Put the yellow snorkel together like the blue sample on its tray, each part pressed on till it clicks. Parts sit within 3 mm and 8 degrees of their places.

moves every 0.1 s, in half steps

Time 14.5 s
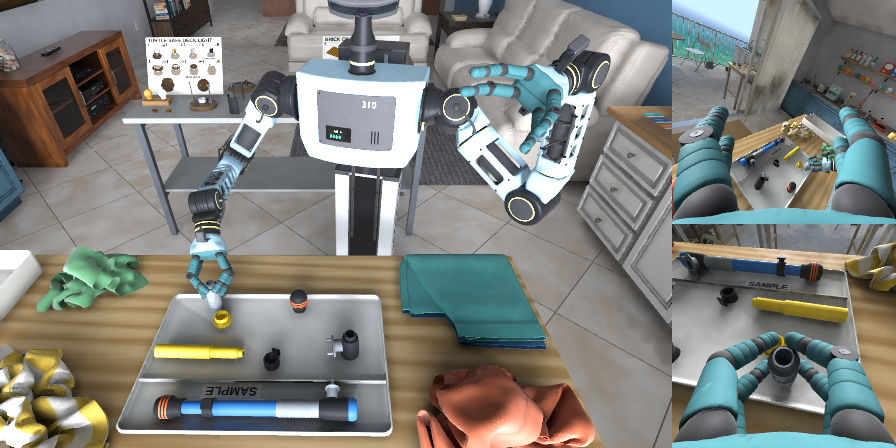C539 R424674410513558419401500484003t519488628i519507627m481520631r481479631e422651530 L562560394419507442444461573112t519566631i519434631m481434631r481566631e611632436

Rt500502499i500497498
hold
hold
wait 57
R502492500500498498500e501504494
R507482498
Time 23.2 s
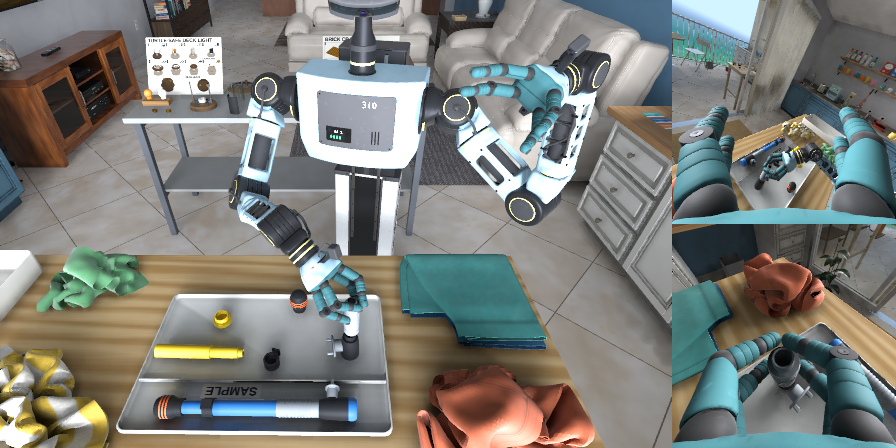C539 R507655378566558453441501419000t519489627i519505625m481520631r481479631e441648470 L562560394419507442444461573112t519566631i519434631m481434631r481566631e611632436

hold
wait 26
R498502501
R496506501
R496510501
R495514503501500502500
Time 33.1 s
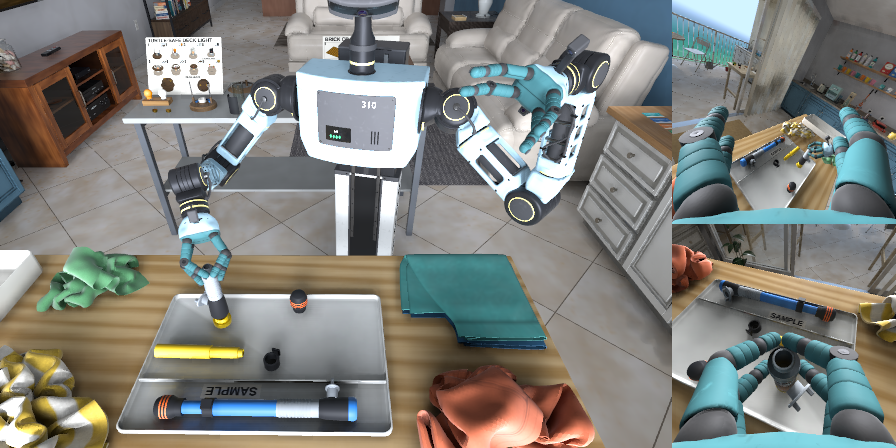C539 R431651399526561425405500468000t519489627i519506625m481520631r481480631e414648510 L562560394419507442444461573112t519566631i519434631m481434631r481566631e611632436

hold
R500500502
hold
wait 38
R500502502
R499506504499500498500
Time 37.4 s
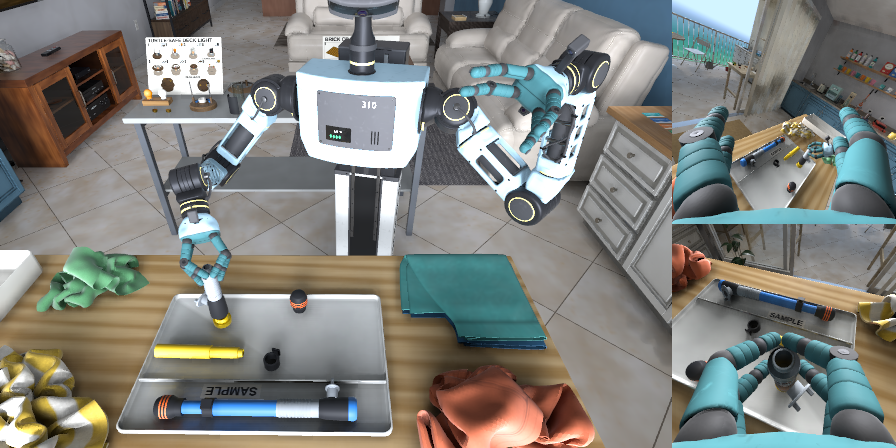C539 R431651398526561425405500468000t519489627i519506625m481520631r481480631e414648510 L562560394419507442444461573112t519566631i519434631m481434631r481566631e611632436

R501512504
R501516504
R501516502
R500518502
R500520502
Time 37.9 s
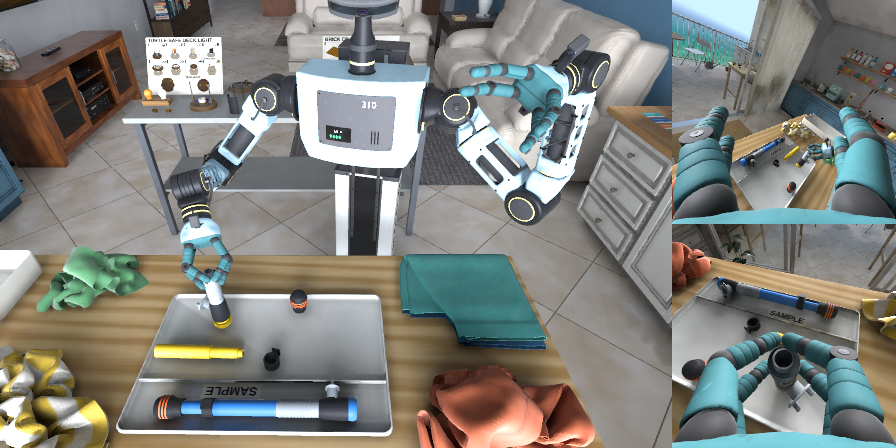C539 R431654399526560425405501468000t519489627i519506625m481520631r481480631e415649512 L562560394419507442444461573112t519566631i519434631m481434631r481566631e611632436

R499524504
R499524504
R500524502
R500520500
hold
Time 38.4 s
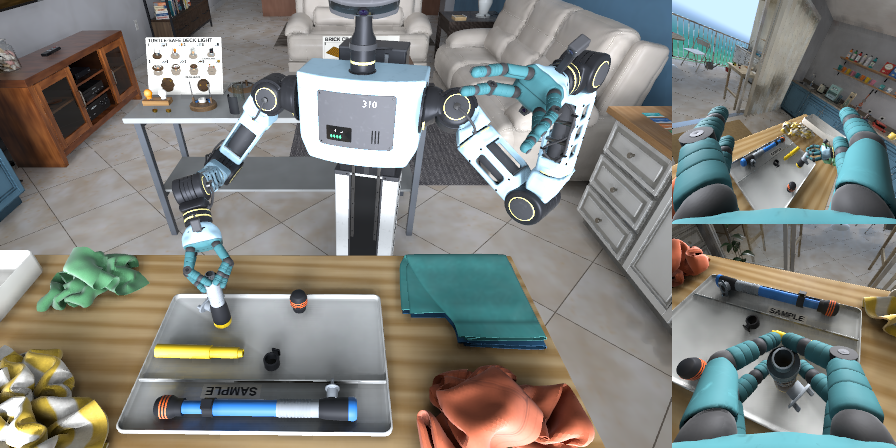C539 R431657399526560424405501468000t519489627i519506625m481520631r481479631e415649513 L562560394419507442444461573112t519566631i519434631m481434631r481566631e611632436

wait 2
R500506502
R500498502
R498490500
R498484500
R500484502
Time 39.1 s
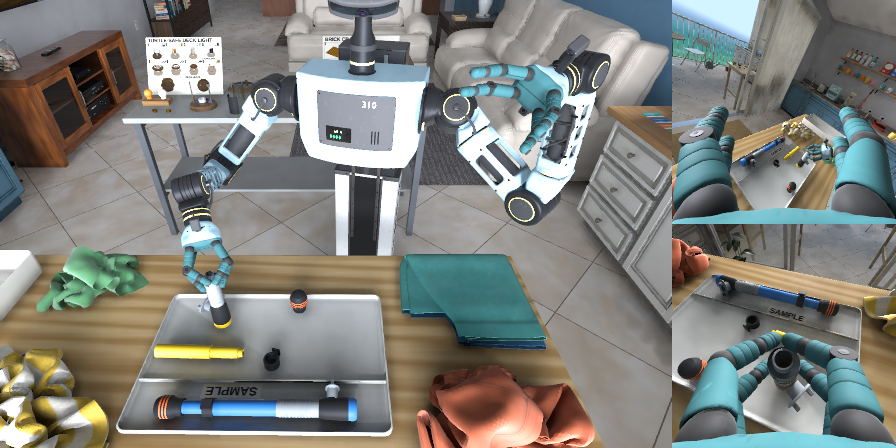C539 R431656399526560425405501468000t519489627i519506625m481520631r481479631e415649512 L561560394419507442444461573112t519566631i519434631m481434631r481566631e611632436

hold
hold
hold
hold
hold
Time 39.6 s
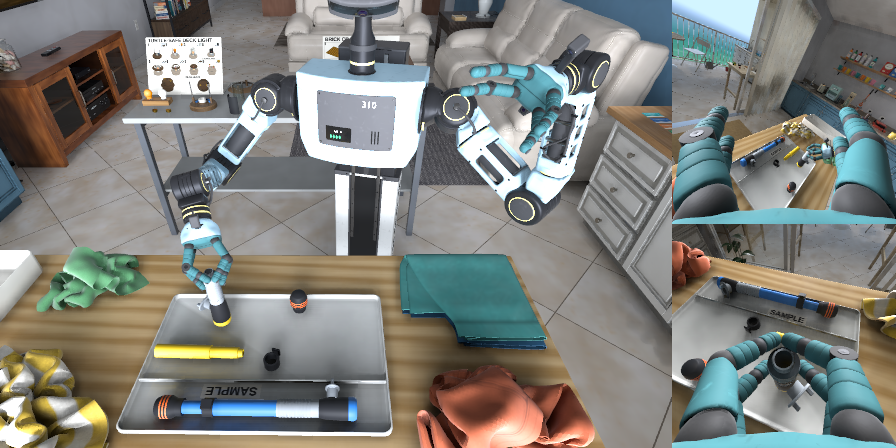C539 R431655399526560425405501468000t519489627i519506625m481520631r481479631e414649512 L562560394419507442444461573112t519566631i519434631m481434631r481566631e611632436

hold
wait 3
R500502502
R500504502501500502500
R501508502
R501510502501500504500e507506498
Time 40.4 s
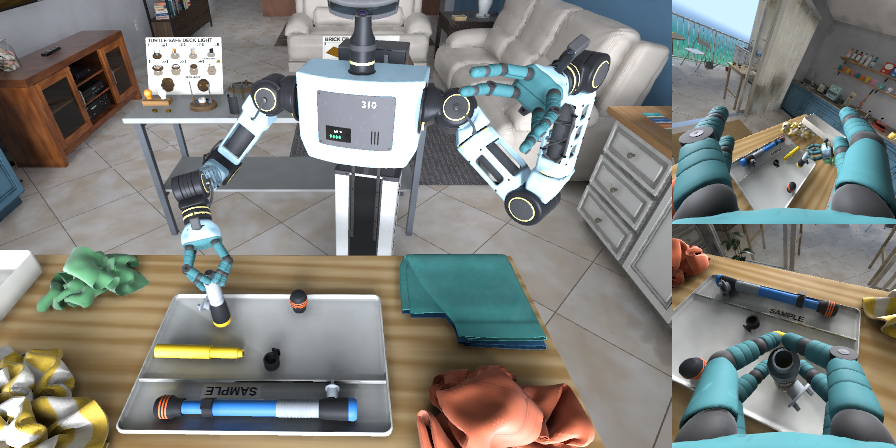C539 R431656399526561425405500468000t519489627i519506625m481520631r481479631e414649512 L562560394419507442444461573112t519566631i519434631m481434631r481566631e611632436

R501510502
R500506502t500499500
R500504502t500495502i500506503m500490497r500510497
Rt500486503i500517505m500502499r500499499
Rt500482503i500524505m500510500r500491500
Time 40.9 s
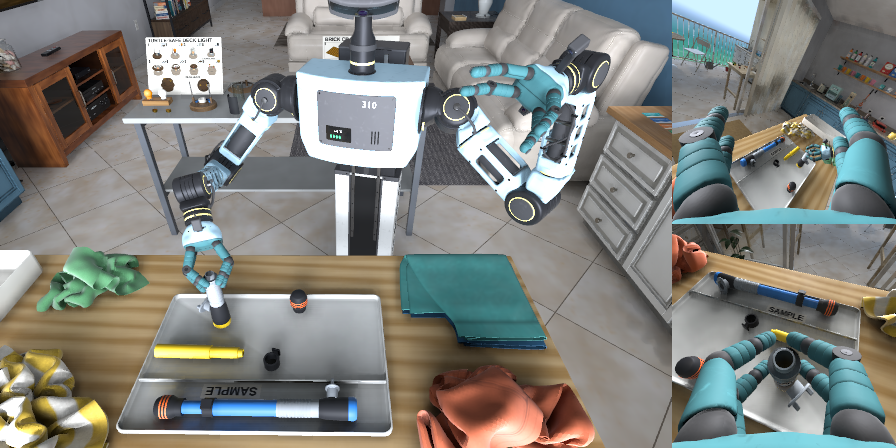C539 R431657399525561425405499468017t519481630i519514629m481522630r481478631e415649512 L562560394419507442444461573112t519566631i519434631m481434631r481566631e611632436

Rt500485502i500521503m500511500r500489500
Rt500491501i500513502m500510501r500490501
Rm500505501r500495501
Rm500501500r500498500
hold
Ri500501500m500499500
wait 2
R498496508t500495500i500505500m500505500r500495500
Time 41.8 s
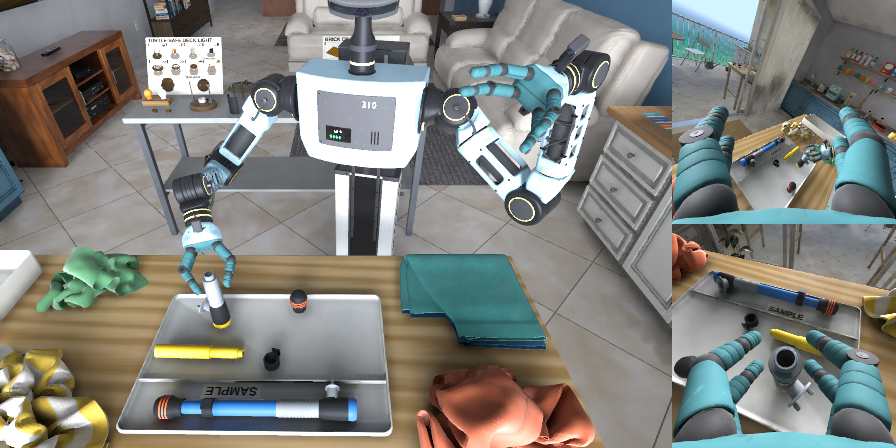C539 R431657399525561425405499468046t519469631i519531631m481531631r481469631e415650512 L562560394419507442444461573112t519566631i519434631m481434631r481566631e611632436

R496492517
R489484536
R483476551500500502500r500498500
R475474560502498507500
R469474560504496516500t500505500i500495500m500495500r500505500
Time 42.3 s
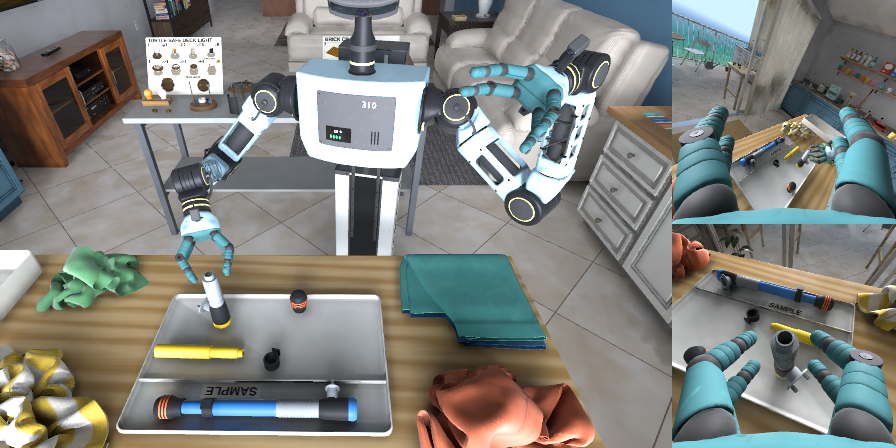C539 R428654406524562425405498468055t519464631i519535631m481536631r481464631e413647519 L562560394419507442444461573112t519566631i519434631m481434631r481566631e611632436

R462482553508494527500
R458488543510492535500t500505500r500505500e470466521
R455494530513490540500i500496500m500496500r500504500e468464506
R456500520516490543500t500506499i500490498m500490499r500510499e466462496
R459504506518488546500t500501500i500499500m500499500r500501500e462460480
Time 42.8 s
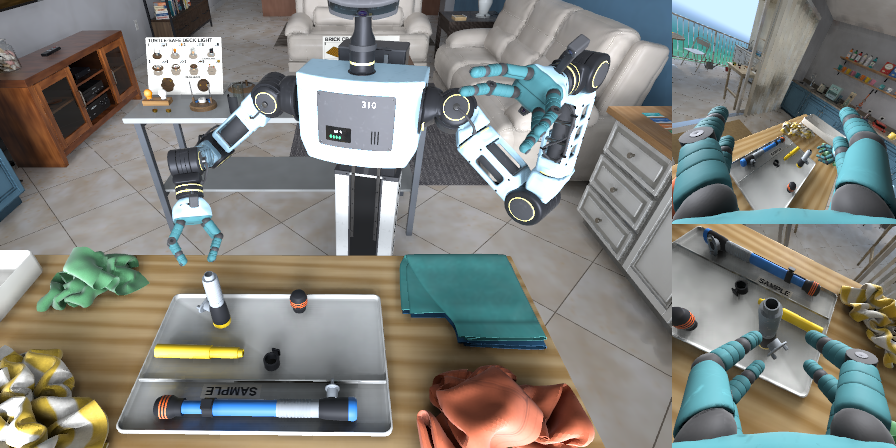C539 R419652414512571431410478462042t519470631i519529631m481529631r481471631e407640524 L562560394419507442444461573112t519566631i519434631m481434631r481566631e611632436

R465510493518488546500e463462466
R470514478520486544500e467468449
R475518467521486542500e479478435
R477520461523484541500t500499500e488488425
R478522457523484541500
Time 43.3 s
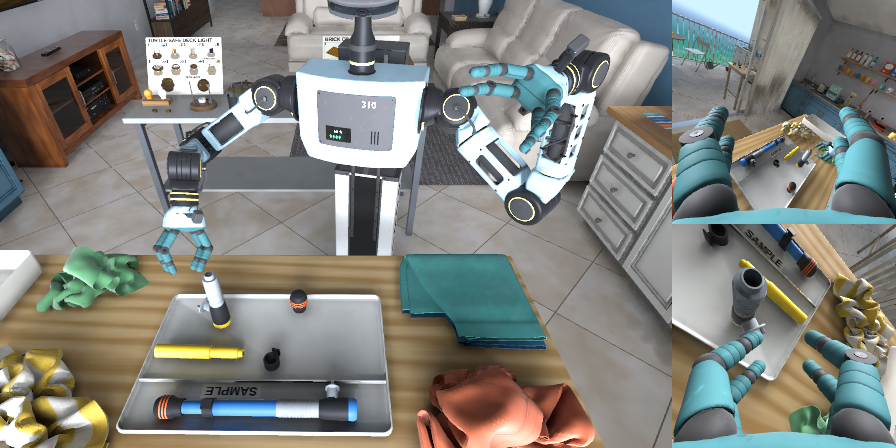C539 R412656410494582442425458448043t519470631i519529631m481529631r481470631e401634513 L561560394419507442444461573112t519566631i519434631m481434631r481566631e611632436

R478522457525484541500
R480522456525484539500
R479522458526482537500
R480524456528482536500
R480524456528482536500
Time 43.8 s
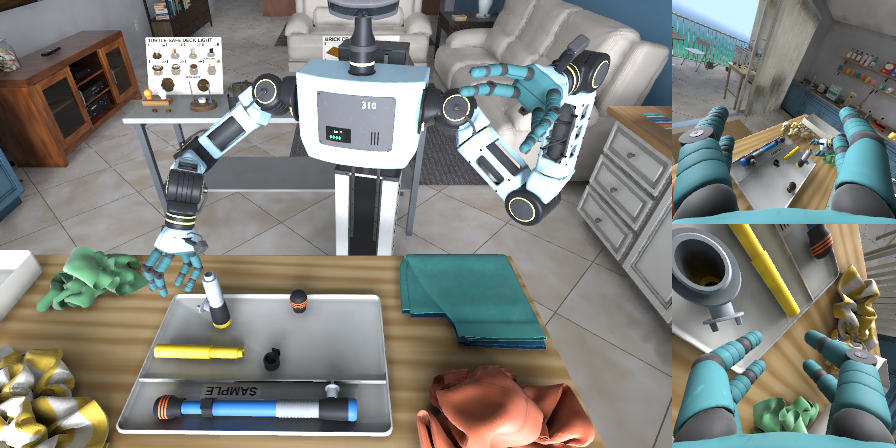C539 R407661401476587457446451431043t519470631i519529631m481530631r481470631e403633496 L562560394419507442444461573112t519566631i519434631m481434631r481566631e611632436

R482524456531482534500
R482524456531482532500e517472422
R482524456534482531500e515458423
R480522456534482529500e515448421
R481522458534482529500e524450419
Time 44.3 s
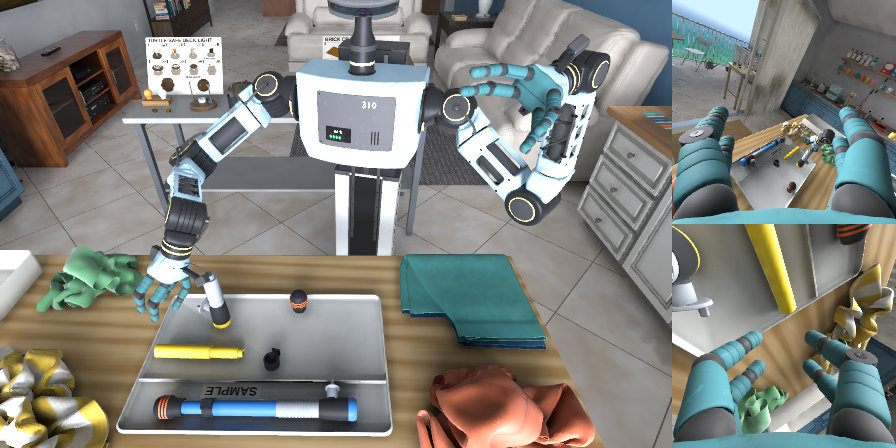C539 R402667391459588474467460414043t519470631i519529631m481530631r481470631e406627479 L562560394419507442444461573112t519566631i519434631m481434631r481566631e611632436

R492518459535482527500e532450419
R505516462537482526500e545452416
R521510464539482524500e558450415
R534506469540482522500e570454416
R542502471538484520500e581458423
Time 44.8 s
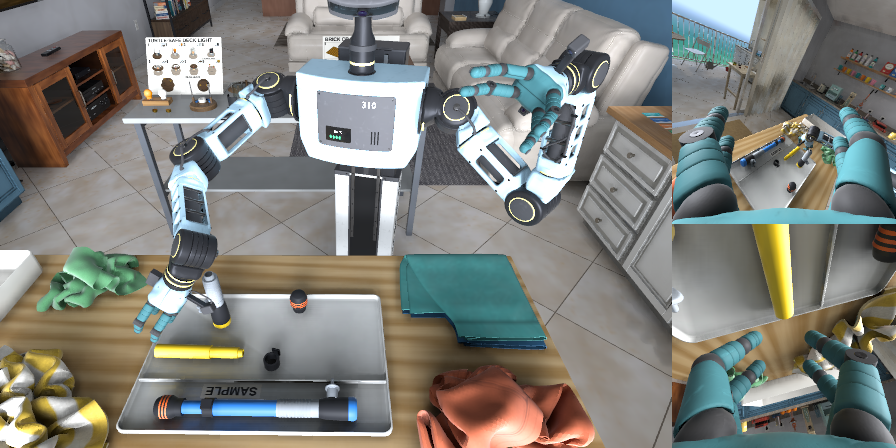C539 R402670384446584491484479404043t519470631i519529631m481530631r481470631e416617462 L562560394419507442444461573112t519566631i519434631m481434631r481566631e611632436

R543498476535486517500e587468431
R535496482528488513500e577478445
R528496488520492509500e565486460
hold
hold
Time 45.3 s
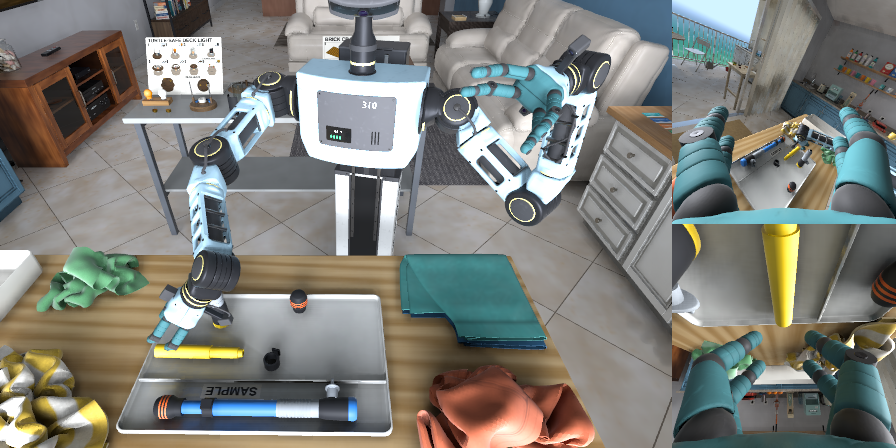C539 R410670379438578504494500400043t519470631i519529631m481530631r481470631e430612451 L562560394419507442444461573112t519566631i519434631m481434631r481566631e611632436

hold
hold
hold
hold
R499518504
R497538503500498502500
